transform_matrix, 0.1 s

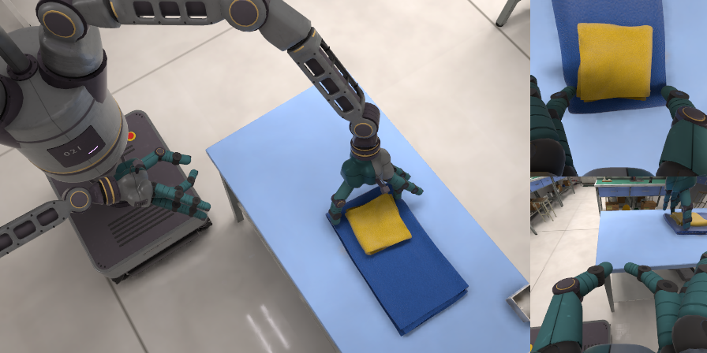R 381 256 895, 9 92 -37, 100 -9 1, 25, tips 0 -28 232, 37 164 207, 0 25 234, -37 160 211. L 787 676 828, 39 -12 -91, -18 -98 5, 192, tips 0 112 232, 37 -164 207, 0 -109 234, -37 -164 207. Camera 1093 176 2396, -34 17 -93, 54 84 -5
right matrix: 0.027 0.996 0.089 0.381 0.370 -0.093 0.924 0.256 0.929 0.008 -0.371 0.895; gripper: 0.025; thumb: 0.000 -0.028 0.232; index: 0.037 0.164 0.207; middle: 0.000 0.025 0.234; ring: -0.037 0.160 0.211
left matrix: 0.903 -0.181 0.391 0.787 -0.146 -0.982 -0.119 0.676 0.405 0.050 -0.913 0.828; gripper: 0.192; thumb: 0.000 0.112 0.232; index: 0.037 -0.164 0.207; middle: 0.000 -0.109 0.234; ring: -0.037 -0.164 0.207

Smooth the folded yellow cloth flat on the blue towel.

right matrix: 0.027 0.996 0.089 0.381 0.370 -0.093 0.924 0.256 0.929 0.009 -0.371 0.895; index: 0.037 0.164 0.206; ring: -0.037 0.165 0.205
left matrix: 0.903 -0.182 0.390 0.786 -0.145 -0.982 -0.121 0.672 0.405 0.053 -0.913 0.829; thumb: 0.000 0.112 0.231; middle: 0.000 -0.109 0.235; ring: -0.037 -0.164 0.206
